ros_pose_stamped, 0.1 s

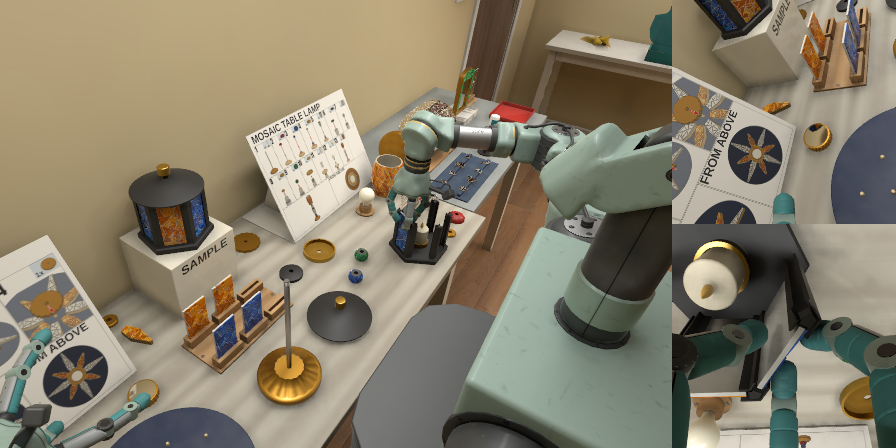R 407 -466 106, 2 3 -100, 53 85 3, 23, tips 0 -20 146, 17 10 147, -16 10 146. L 518 287 238, 41 -86 -30, -91 -42 -2, 142, tips 0 82 147, 71 -41 147, -71 -41 147. Base. Camera 85 393 767, 41 -68 -60, -84 -55 4
right_pose: {position: {x: 0.4069, y: -0.4659, z: 0.1057}, orientation: {x: 0.274, y: 0.962, z: 0.016, w: 0.006}}
right_gripper: {position: 0.0231}
right_thumb: {thumb_x: 0.0000, thumb_y: -0.0203, thumb_z: 0.1464}
right_index: {index_x: 0.0165, index_y: 0.0100, index_z: 0.1465}
right_middle: {middle_x: -0.0164, middle_y: 0.0095, middle_z: 0.1461}
left_pose: {position: {x: 0.5176, y: 0.2866, z: 0.2379}, orientation: {x: 0.678, y: -0.439, z: 0.502, w: 0.311}}
left_gripper: {position: 0.1421}
left_thumb: {thumb_x: 0.0000, thumb_y: 0.0820, thumb_z: 0.1466}
left_index: {index_x: 0.0711, index_y: -0.0410, index_z: 0.1465}
left_middle: {middle_x: -0.0711, middle_y: -0.0411, middle_z: 0.1465}
base: {forward: 0.0000, left: 0.0000, turn_left: 0.000}

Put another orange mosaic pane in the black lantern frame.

right_pose: {position: {x: 0.4117, y: -0.4582, z: 0.1463}, orientation: {x: 0.253, y: 0.967, z: 0.016, w: 0.005}}
right_gripper: {position: 0.0238}
right_thumb: {thumb_x: 0.0000, thumb_y: -0.0201, thumb_z: 0.1464}
right_index: {index_x: 0.0170, index_y: 0.0103, index_z: 0.1467}
right_middle: {middle_x: -0.0175, middle_y: 0.0096, middle_z: 0.1461}
left_pose: {position: {x: 0.5175, y: 0.2867, z: 0.2379}, orientation: {x: 0.677, y: -0.439, z: 0.502, w: 0.311}}
base: {forward: 0.0000, left: -0.0002, turn_left: 0.000}
